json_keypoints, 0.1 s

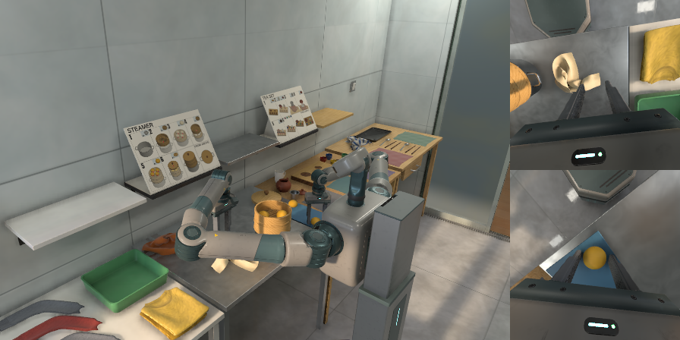R 429 -338 21, 0 1 -100, 68 73 1, 68. L 500 277 198, -1 0 -100, -4 100 0, 50. Base. Camera -549 1257 1126, 61 -68 -40, -74 -67 1
{"right": {"points": [428.7, -338.8, 140.6, 398.9, -370.1, 20.3, 458.6, -305.6, 20.9]}, "left": {"points": [500.6, 277.3, 317.8, 498.3, 312.2, 197.8, 501.5, 242.5, 197.8]}, "base": [0.0, 0.0, 0.000]}

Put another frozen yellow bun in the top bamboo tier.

{"right": {"points": [429.7, -339.1, 140.7, 400.7, -369.5, 20.4, 458.7, -306.7, 21.0]}, "base": [0.0, -0.1, 0.000]}
